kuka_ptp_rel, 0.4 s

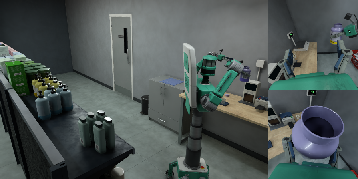R joints 151 -5 76 90 -90 -74 93, 466 117 553, 86 5 -50, 6 -100 0, 84. L joints 143 88 91 116 122 54 5, 393 394 645, 75 -65 -13, -64 -76 8, 116. Torso joints 418. Base. Camera -475 -1889 1109, -9 93 -34, 100 9 -1

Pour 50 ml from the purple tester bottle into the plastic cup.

R: GRIP(73.7)
SET_base({forward 4.3, left 58.3, turn_left 12.49})
